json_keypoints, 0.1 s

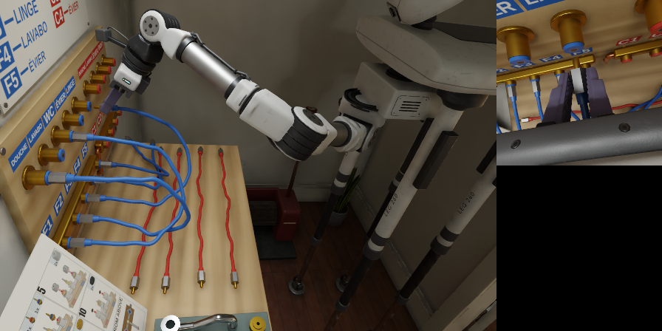R 918 40 335, 57 -1 -82, -2 -100 0, 18. Camera 737 754 709, -19 -78 -60, -98 15 12
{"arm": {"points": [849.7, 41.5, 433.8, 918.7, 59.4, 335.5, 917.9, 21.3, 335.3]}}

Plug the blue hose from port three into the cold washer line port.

{"arm": {"points": [860.4, 41.2, 433.7, 929.4, 50.4, 335.4, 929.0, 30.0, 335.3]}}
